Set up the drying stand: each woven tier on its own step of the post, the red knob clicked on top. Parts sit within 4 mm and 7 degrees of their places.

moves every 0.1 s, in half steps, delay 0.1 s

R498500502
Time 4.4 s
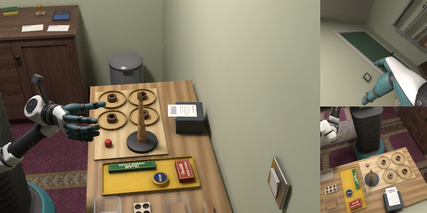C538 R459665455599485500497476403096t515488623i521606624m504606625r487607622l472604602e356734471

B501503501
B502510502
B503521504
B505531506
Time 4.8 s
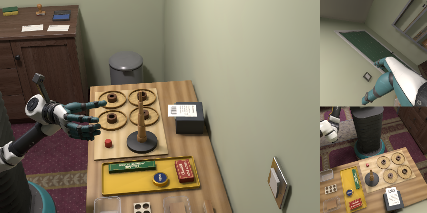C538 R460665460599485501497477403096t515488623i521606624m504606625r487607622l472604602e357734476

B507540509
B508548510
B509555511
B510559512
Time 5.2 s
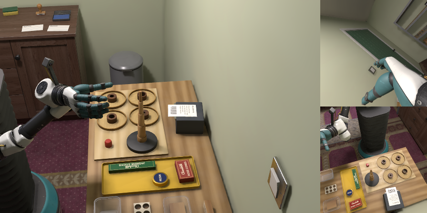C538 R462665486599485504500476403096t515488623i521606624m504606625r487607622l472604602e359734499

B510563514
B511566514
B511565513
B510564513
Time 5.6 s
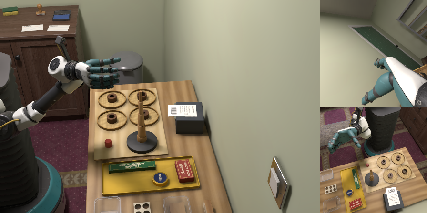C538 R465665522599485508504476403096t515488623i521606624m504606625r487607622l472604602e362734530

B510560513
B510556512
B508550511
B507543509
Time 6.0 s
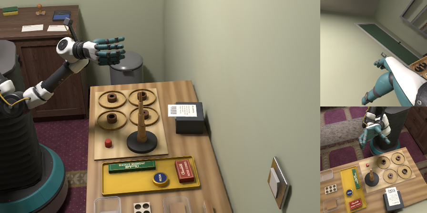C538 R466664555598485512508476403096t515488623i521606624m504606625r487607622l472604602e363734558

B506534507
B504524505
B502514504
B501505501
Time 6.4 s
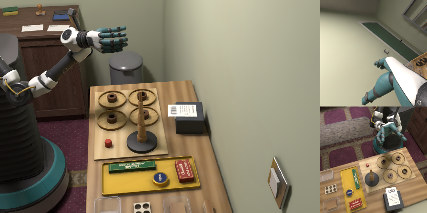C538 R467665569598485513509476403096t515488623i521606624m504606625r487607622l472604602e363734571

hold
hold
hold
hold
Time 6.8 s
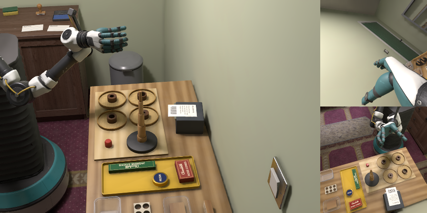C538 R467665568598485513509476403096t515488623i521606624m504606625r487607622l472604602e363734570

E496499
E477493
E446483
E412473
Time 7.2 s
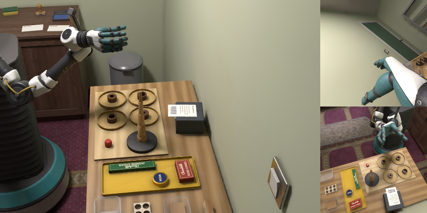C538 R467665568598485513509476403096t515488623i521606624m504606625r487607622l472604602e363734571

E387465
E378463
E388466
E415474
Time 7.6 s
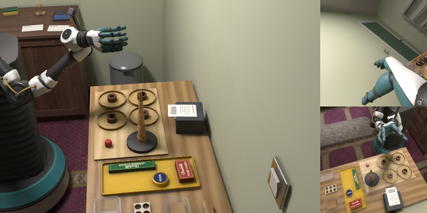C538 R467665568598485513509476403096t515488623i521606624m504606625r487607622l472604602e363734571

E450485
hold
hold
hold
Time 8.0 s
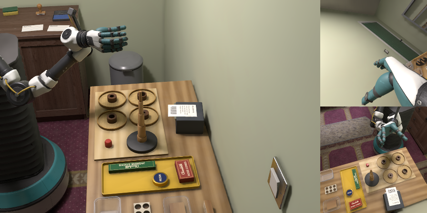C538 R467665568598485513509476403096t515488623i521606624m504606625r487607622l472604602e363734571

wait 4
Rr500497501
Ri501500500m501500500r500476499l501488505
Ri502500500m502500500r501442481l505457504
Ri502500500r502441455l507438480
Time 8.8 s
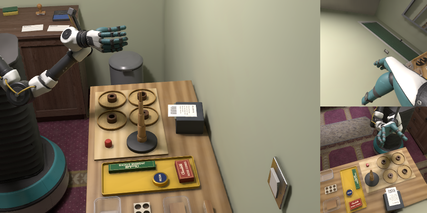C538 R467665568598485513510476403096t515488623i521606624m504606625r487599623l472601604e363734571

Rr503464451l505451456
Rl503479459
hold
Rl500501492
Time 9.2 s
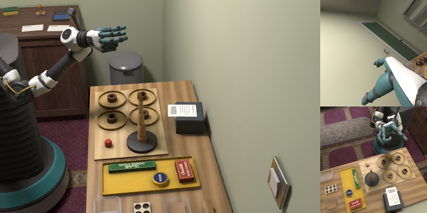C538 R467665568598485513509476403096t515488623i523606624m506606625r490540573l479537568e363734571

R499504503t500508501i500489501m500492500r500500495l500501495
R503516508499498506500t500512501i500485501m500488500l500501497
R507530515498494511500t500514501i501487500m500488500
R509546521496490517500t500505500i501496500m500495500
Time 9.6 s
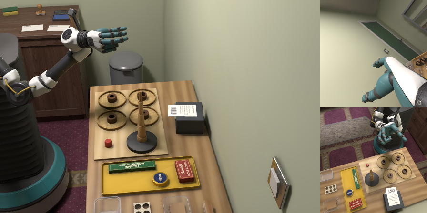C538 R467667569598488515511476404082t515497624i523593625m506597625r490540566l479539560e362735571

R510562527494488520500t500505500i500498500m500495500
R513576532493488526500t500506500i500497500m500498500
R515586535492486531500t500502500i500499500
R514590536490486533500m501498500
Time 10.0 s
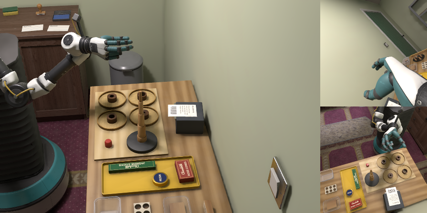C538 R470683575597506523524475406070t515505624i524588625m506592625r490540566l479539560e358739574

R512590533490488533500t500499500
R512590533493488533500m500498500
R510588534493488533500
R510582534490488533500
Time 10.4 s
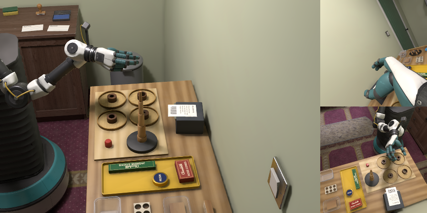C538 R473703583590531531539477411070t515504624i524589625m506590625r490540566l479539560e356743580

R510580534490490533500
R510576534491490534500
R508572535491490534500
R508568538493490533500
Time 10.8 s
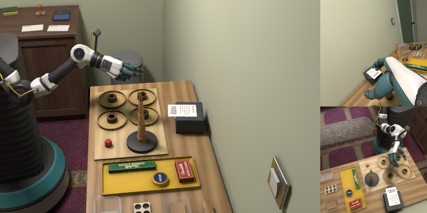C538 R475722590576554535551482416070t515504624i524589625m506589625r490540566l479539560e358745588

R509566540493490533500
R508564542491490534500
R508562545492490531500
R508564545492490529500
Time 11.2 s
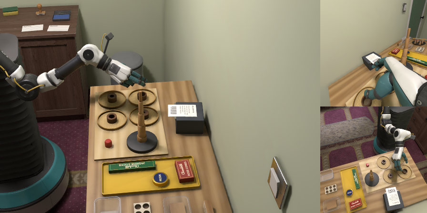C538 R477737599557573536561492421070t515504624i524589625m506589625r490540566l479539560e363743598

R508564542493492526500
R506558532496496519500
R504550521498498511500
R501536513
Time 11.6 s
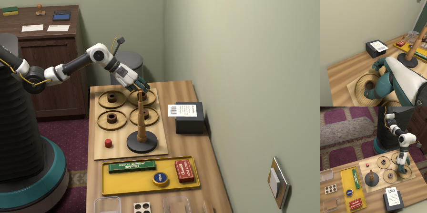C538 R478751607542583536565500424070t515504624i524589625m506589625r490540566l479539560e366741605

R500524507498498501500
hold
R498502501500500500500
hold
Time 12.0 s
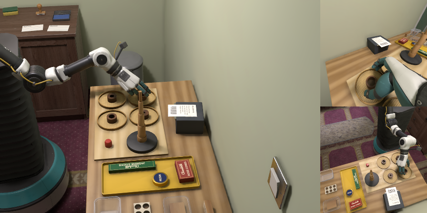C538 R478755608540584536566500425070t515504624i524589625m506589625r490540566l479539560e365741606

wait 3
R497498502
hold
hold
R498508501t500502500i500498500m500498500
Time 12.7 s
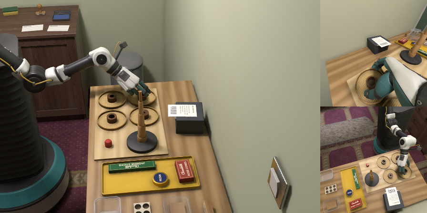C538 R478755608541584536566500425070t515504624i524589625m506589625r490540566l479539560e365742606

R501514502t500505500i500495500m500495500
R501518502m500495500
R501518502t500505500i500495500m500495500
R500520500t500504500i500495500m500495500
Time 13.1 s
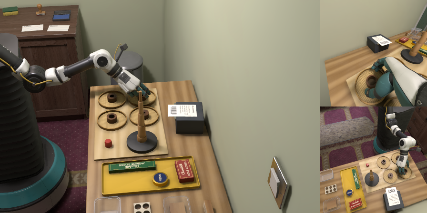C538 R479758608540584536566500425061t515509624i524585625m506585625r490540566l479539560e365742606

R498516501t500504500i500495500m500495500
R498514501t500504500i500495500m500495500
R498512501t500504500i500495500m500495500
R498508501t500504500i500495500m500495500
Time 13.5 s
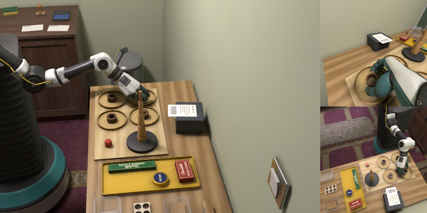C538 R479762608541584536566500425050t515513624i524578625m506578625r490540566l479539560e364742606

R498506501t500504500i500495500m500495500
R497506502t500504500i500495500m500495500
Rt500504500i500495500m500495500
R498502501t500504500i500495500m500495500
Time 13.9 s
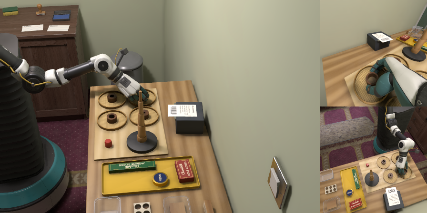C538 R479763608541584536566500425039t515518624i524571626m506572626r490540566l479539560e364743606

Rt500499500i500494500m501500500
Rt500508499i499497499m500497499l500500499
Rt501517497i499494498m500493497r500500497l501500497
Rt502524494i499492497m499490496
Rt501519496i499492498m500492497r500500497l501501497
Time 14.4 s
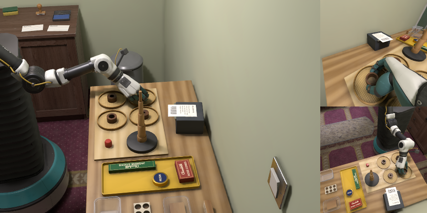C538 R479763608541584536566500425036t515519624i524570625m506571625r490540565l479539559e364743606

R498494501t501519496i499491498m500490497r500500497l501500497
R498482501r500500497l500500498
R498466501r500500497l500500498
R497448499
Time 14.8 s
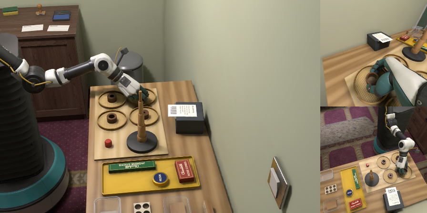C538 R479761608540584536566500425035t515520624i524570625m506571625r490540561l479539555e365742606

R498430489500504500500t501515497i499492499m500492498r500501497l500501498
R499418469500508500500l500501498
R500410455500512500500
R498408449500514500500r499501499l500501499
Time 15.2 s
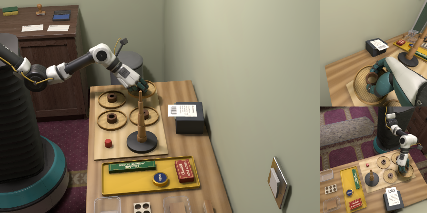C538 R479745604542584534563500422035t515520624i524570626m507571625r491540558l479540552e370738603

R500410448500516500500
R500410445500518500500
R499410443500520500500r500501499l500501499
R499412443500520500500
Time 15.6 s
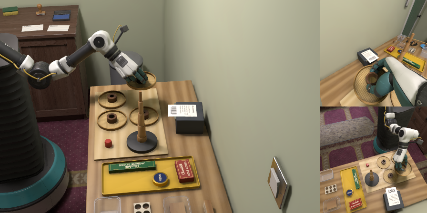C538 R480728593546584530554500416035t515520624i524570626m507571625r490541557l478541552e376732600

R499414439500520500500
R498418435500522500500r500502499
R500426429497520499500
R500436422497518499500
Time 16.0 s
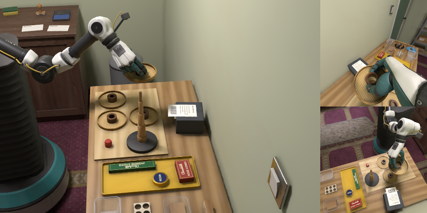C538 R480709579550584523540501408035t515520624i524570626m507571625r490542556l478542551e383720595

R500448415500518500500
R500460407500516500500
R502474406500514500500
R501490409499510498500
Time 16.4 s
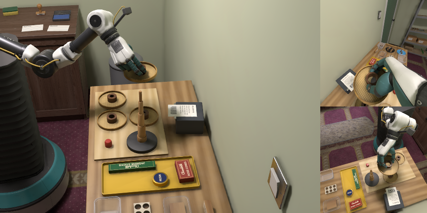C538 R481697557552584515526500404035t515520624i524570626m507571625r490543555l478542551e388707585

R500500419499506498500t502515497
R498506435
R500508455
R498506471
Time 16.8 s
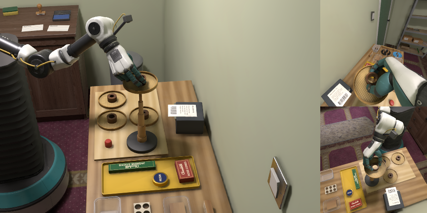C538 R481697540553584513523500403035t515520624i524570626m507571625r490543555l478542551e386704577

R497502485
R497502495
hold
hold
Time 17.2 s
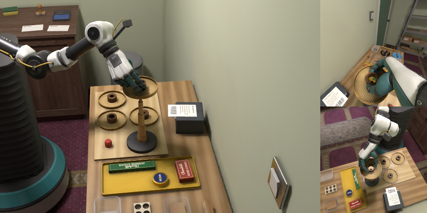C538 R482698537553584513523500403035t516520624i524570626m507571625r490543555l478542551e386704576

hold
hold
hold
R498498504
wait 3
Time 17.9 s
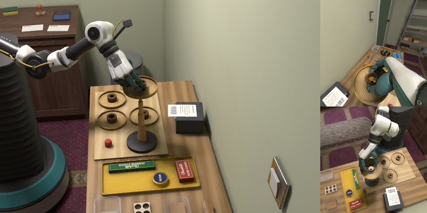C538 R482698537553584512523500403035t516520624i524570626m507571625r490543555l478542551e386704576

R496510500
R496524500
R496542500
R497556502
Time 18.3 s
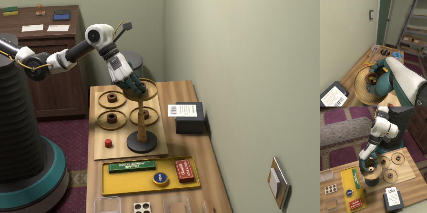C538 R481703537553584512523500403035t516520624i524570626m507571625r490543555l478542551e384707575

R497576502
R496588500
R497594499
R498590501
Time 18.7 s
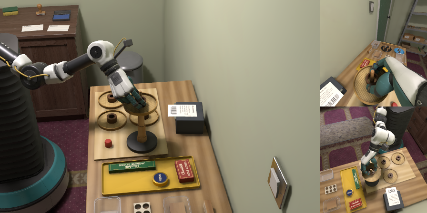C538 R481722537553584512523500403035t516520624i524570626m507571625r490543555l478542551e378717573

R497580502
R497564502
R497546502
R497534502
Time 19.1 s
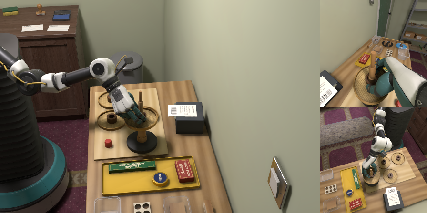C538 R481736537553584512523500403035t516520624i524570626m507571625r490543555l478542551e375722572

R498522501
R498520501
R498522501
R497528502
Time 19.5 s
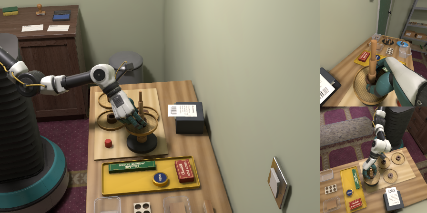C538 R481742537553584512523500403035t516520624i524570626m507571625r490543555l478542551e373724573

R497532502
R497536502
R498536501t501517496i498490497m499491497
R498532501t501520496i498489497m499490497
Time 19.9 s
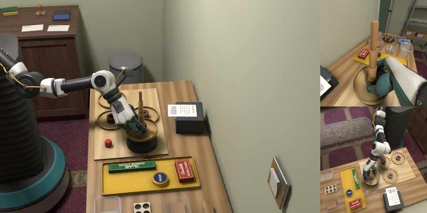C538 R481749537553584512523500403035t516520624i524570626m507571625r490543555l478542551e372726574

R497522502t501521495i498489497
R497516502t501515497i499492498m500493498
Rt501516497i499491498m500492498
Rt501518496i499490497m500491497
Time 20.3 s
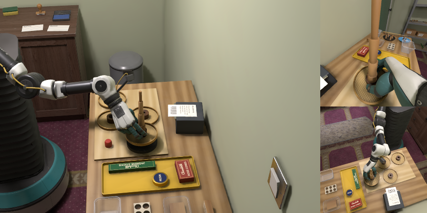C538 R481753537553584512523500403035t516520624i524570626m506571626r490543555l478542551e372727574

Rt501520496i499489497m500490497
hold
Rt501516497i499491498m500492498
Rt500505499i499497499m500497499
R497496502t500499500i500501500m500501500
R494492502t500497500i500503500m500503500
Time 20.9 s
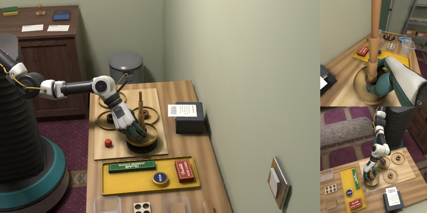C538 R481753537553584512523500403037t516519624i524571625m507572626r490543555l478542551e372727574

R490486499t500495500i500505500m500505500
R478480495t500484500i499518500m500517500r500498504l500498503
R463478495500498500500t499487500l501497505
R446480508498494501500r500498507l501498506
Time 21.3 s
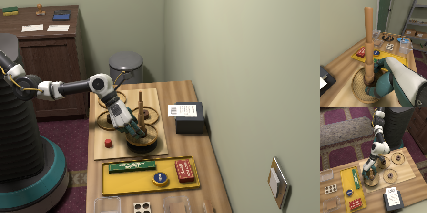C538 R478750536553584512523500403059t516509625i524583626m507583626r490542558l478541552e370728572

R436488529498490501500i500503500r500500504
R435494554501486502500r500500502l500500504
R439498572501484502500r500500502l500500502
R445502581499484503500l500500502
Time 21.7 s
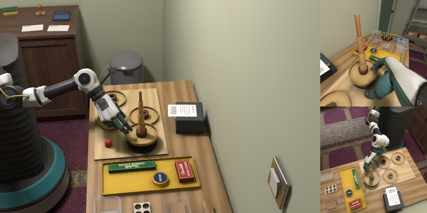C538 R463747547551584517532499405071t515504624i523590626m507590626r490541563l478539559e353734560

R449506583499484503500r500500502
R452510581501484502500r500500502
R457514573501488502500
R466520558501492502500r500499501
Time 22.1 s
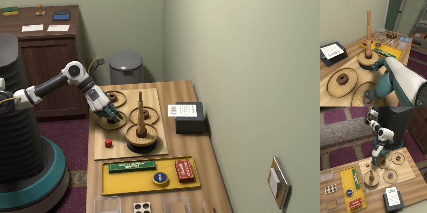C538 R454749562548585521541500409071t515504624i523590626m507590626r490541565l478539560e347738560

R474524545
R486524526500498500500
R491522513
R496512505
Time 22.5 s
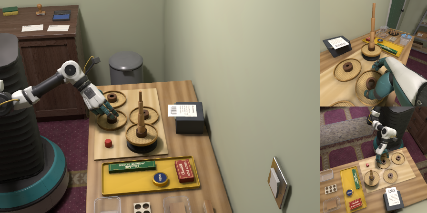C538 R449754570547585523543500410071t515504624i523590626m507590626r490540566l478539560e341745566

hold
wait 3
R503500501
hold
hold
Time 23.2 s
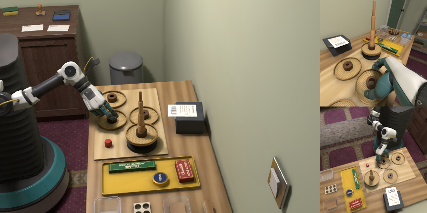C538 R449755570547585523543500410071t515504624i523590626m507590626r490540566l478539560e342745566

hold
R498508501t500505500i500497500m500495500
R498516501
R498520501t500505500i500497500m500495500
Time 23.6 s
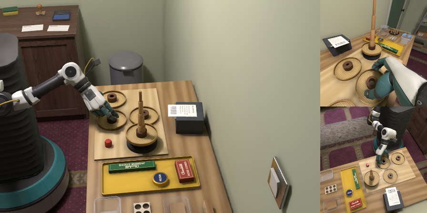C538 R449756570547585523543500410064t515507624i523587626m507586626r490540566l478539560e341745567

R498520501t500504500i500497500m500495500
R498520501t500504500i500497500m500495500
R498520501t500504500i500496500m500494500
R498516501t500504500i500496500m500494500
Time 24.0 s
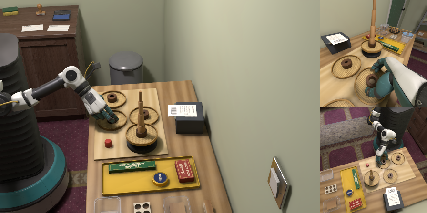C538 R449761570547585523543500410055t515512624i523584626m506580626r490540566l478539560e340746568

R498512501t500504500i500496500m500494500
R498510501t500504500i500496500m500494500
R499508503t500504500i500495500m500494500
R499506503t500504500i500495500m500494500
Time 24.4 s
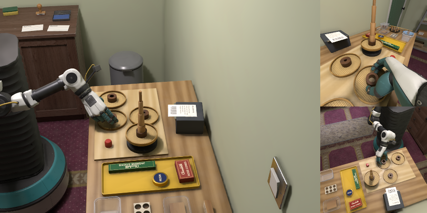C538 R449763570547585523543500410044t515517624i523578626m506572626r490540566l478539560e339747569

Rt500504500i500494500m500499500
R498502501t500499500i500494500m500500499
Rt500499500i500494500
Ri500494500
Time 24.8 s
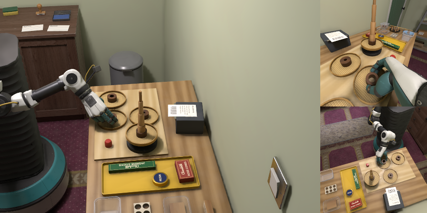C538 R449763570547585523543500410039t515517625i523572626m507572626r490540566l478539560e339747569

Ri500494500
R498498501t500502500i500498500
R498490501t500509499i500496499m500497499r500500499l501500499
R499476503t501513498i500495498m500495499r500500497l501500497
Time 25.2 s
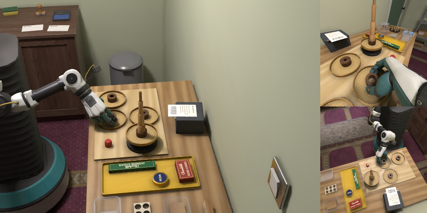C538 R449763570547585523543500410038t515517625i524568626m507571625r490540566l478539560e339747568

R501458502t501511498
R500442500t501512498i499494498m500495499r500500497l501500497
R498422501500504500500t501513498i499493498m499494498r500500497l500500498
R502406499500506500500t502514497i499492498m499493498r500500497l500500498
